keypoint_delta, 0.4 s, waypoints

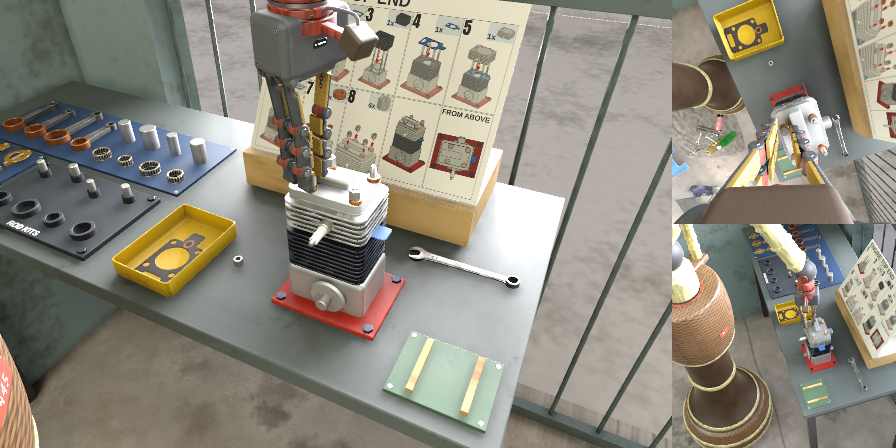R -36 316 511, 0 100 0, 70 0 71, 20. Camera 542, -1 62 78, 100 1 0

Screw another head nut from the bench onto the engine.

R500499500532501488469501511
